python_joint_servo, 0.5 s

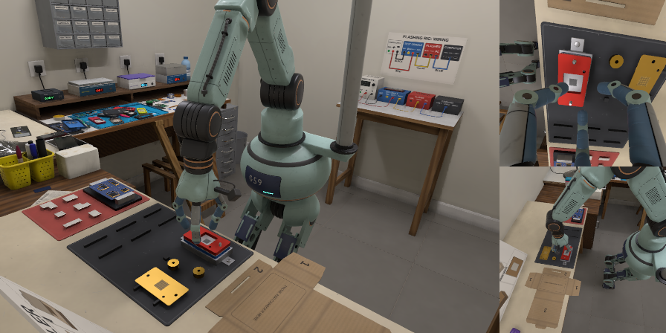R joints -13 30 102 -3 40 37, 470 109 69, 0 0 -100, 93 -38 0, 52, tips 0 -33 147, 29 17 146, -30 17 147. Torso joints 255. Base. Camera 929 559 514, -75 -52 -41, -59 80 6
arm.servo_j([-0.220, 0.530, 1.774, -0.055, 0.691, 0.645])
arm.gripper.move(0.052)
arm.move_thumb(0.000, -0.033, 0.147)
arm.move_index(0.029, 0.017, 0.146)
arm.move_middle(-0.030, 0.017, 0.147)
torso.move(0.255)
base.move(0.000, 0.000, 0.000)

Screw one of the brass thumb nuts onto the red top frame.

arm.servo_j([-0.239, 0.567, 1.704, -0.049, 0.721, 0.297])
arm.gripper.move(0.040)
arm.move_thumb(0.000, -0.029, 0.146)
arm.move_index(0.025, 0.014, 0.146)
arm.move_middle(-0.024, 0.014, 0.146)
